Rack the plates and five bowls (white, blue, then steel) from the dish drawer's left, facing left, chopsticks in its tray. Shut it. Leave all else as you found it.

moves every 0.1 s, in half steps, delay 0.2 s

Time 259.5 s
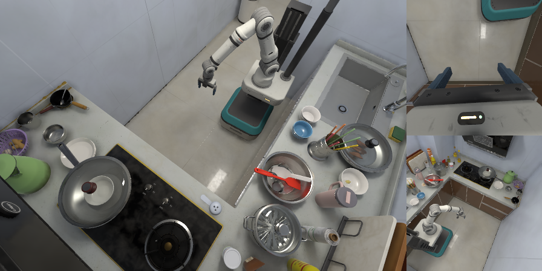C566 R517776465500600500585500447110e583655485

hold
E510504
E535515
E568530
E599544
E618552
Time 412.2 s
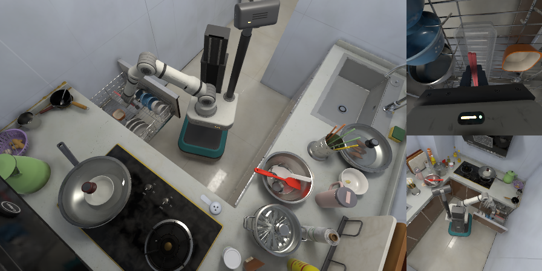C566 R365818461472589536440514421013e433687437

R499544502
R500536500
R500530500
R500524500
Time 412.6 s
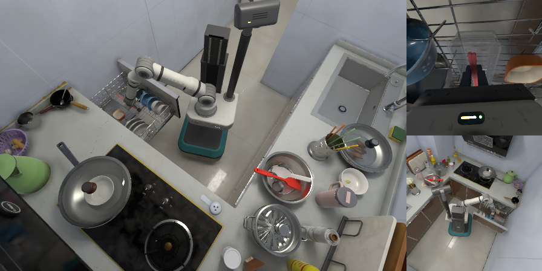C566 R365828462472589536440514421013e428694437

R500520500
hold
R500504500500500500510
R500500500500500500507
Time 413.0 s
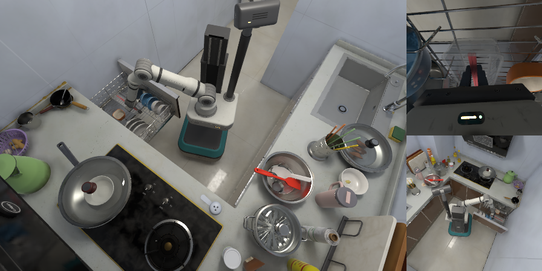C566 R365832462472589536440514421013e427697437

hold
hold
hold
hold
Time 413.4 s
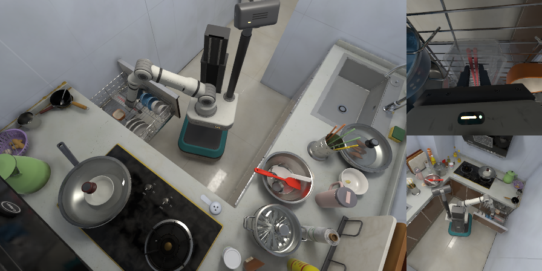C566 R365832462472589536440514421020e427698437

hold
hold
R502480501
R503458497
R505434495
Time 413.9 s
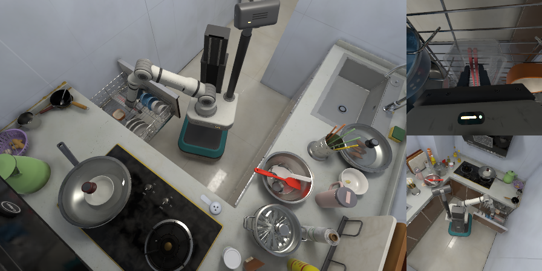C566 R365831462472589536441514421020e427696437

R508414492
R514384487
R520364478
R524354465
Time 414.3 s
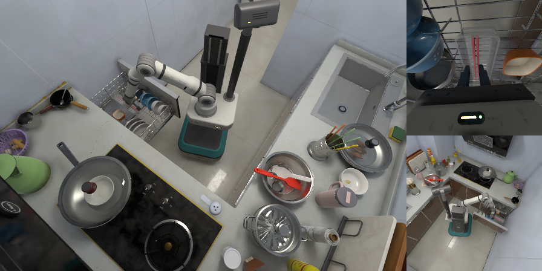C566 R367812460472589536440514421020e436682436

R526354449498498501500
R526370418495494503500
R525390389491492504503
R527416364488490505500
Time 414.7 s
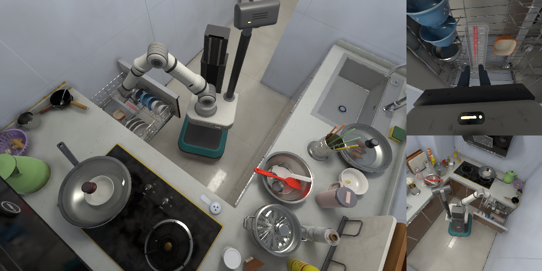C566 R372781449469589534442511419020e456663430

R535434352486488507500
R542448346484486506500
R549456345482486504500
R558460348481484503500
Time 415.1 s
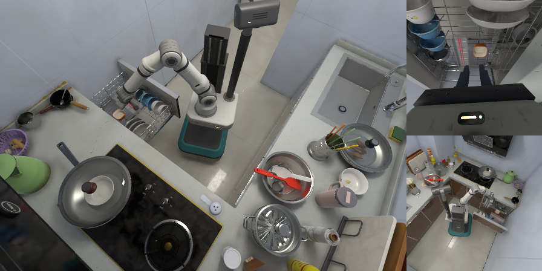C566 R379766418463590523449501414023e472654422

R566462350481484503500
R575460354479484503503
R583462358477484502500
R592464363477484500500
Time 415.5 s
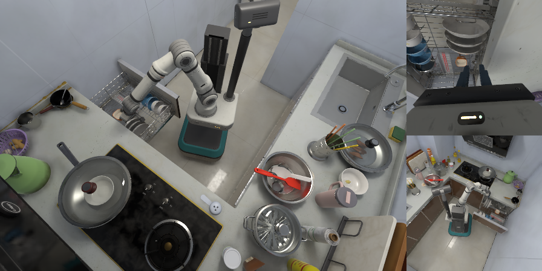C566 R393757386459591506459487410025e486649417

R601464367478484498500
R608464371476484496500
R614464379474484495503
R621464385475482493500
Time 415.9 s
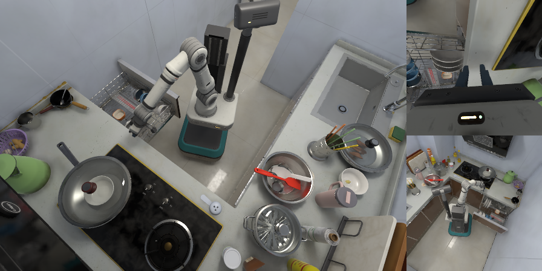C566 R417748355460590484470471409029e499646418

R628464391473482493500
R632464398473482491500
R638462406474482489503
R643462411474482487500
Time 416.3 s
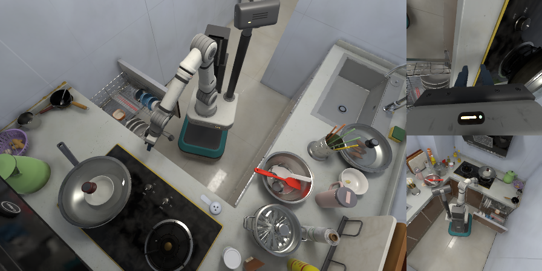C566 R441741335466587465479457412029e508644422

R649460421473482485500
R651458428474482483500
R655456437474482481500
R659456445475482479500
